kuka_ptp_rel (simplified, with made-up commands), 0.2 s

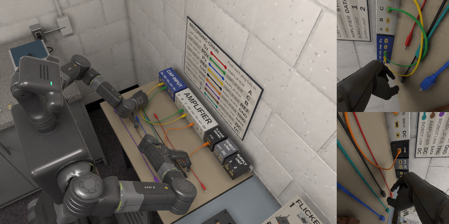R joints 60 19 -104 101 12 -114 73, 414 -153 37, 4 -71 -71, 100 -2 7, 7, tips 15 31 124, 15 63 125, 7 44 74, -10 40 66, -21 39 59. L joints 49 50 -91 112 -3 -96 61, 414 327 35, 6 70 -71, -100 1 -7, 10, tips 15 -29 124, 15 -64 125, 7 -44 74, -10 -40 66, -21 -39 60. Torso joints 354. Base. Camera 80 -592 1209, 30 52 -80, 87 -49 0

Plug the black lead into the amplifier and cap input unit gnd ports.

R: PTP_REL {A1 -0.02, A2 0.02, A3 -0.02, A4 -0.03, A5 -0.02, A6 0.05, A7 0.01}
R: GRIP(7.2)
L: PTP_REL {A1 0.00, A2 -0.09, A3 0.12, A4 -0.09, A5 0.20, A6 -0.19, A7 0.00}
